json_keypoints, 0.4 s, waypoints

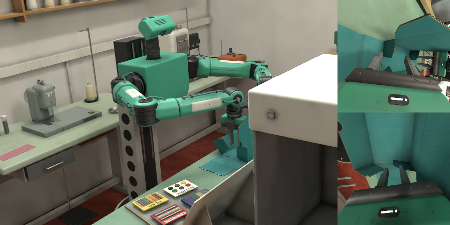R 630 -129 881, 1 2 -100, 100 7 1, 31. L 649 119 901, 43 -62 -66, -10 -76 65, 64. Base. Camera 1647 -1607 1650, -65 69 -32, 74 66 -8
{"right": {"points": [629.5, -130.8, 1001.3, 604.9, -130.7, 881.1, 655.6, -127.1, 881.5]}, "left": {"points": [597.6, 192.9, 980.4, 645.0, 86.9, 928.4, 653.0, 150.8, 873.9]}, "base": [0.0, 0.0, 0.000]}

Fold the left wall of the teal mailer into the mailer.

{"right": {"points": [631.8, -131.3, 997.5, 605.7, -131.2, 877.6, 656.6, -127.6, 877.4]}, "left": {"points": [507.1, 175.0, 1011.3, 566.4, 68.0, 956.1, 582.6, 173.4, 900.3]}, "base": [-0.1, 0.0, 0.000]}
